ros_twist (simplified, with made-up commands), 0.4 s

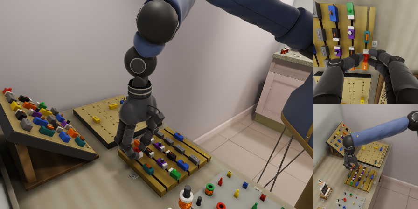R 735 184 852, 0 0 -100, 69 72 0, 9, tips 0 -15 175, 15 16 177, -15 16 178. Base. Camera 666 664 1261, 4 -88 -47, -99 -8 7

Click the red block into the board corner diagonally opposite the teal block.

twist: {linear: {x: 0.104, y: -0.100, z: 0.060}, angular: {x: 0.00, y: 0.00, z: 0.00}}
gripper: {position: 0.000}
thumb: {thumb_x: 0.000, thumb_y: 0.000, thumb_z: 0.000}
index: {index_x: 0.000, index_y: 0.000, index_z: 0.000}
middle: {middle_x: 0.000, middle_y: 0.000, middle_z: 0.000}
cmd_vel: {linear: {x: 0.000, y: 0.000}, angular: {z: 0.000}}
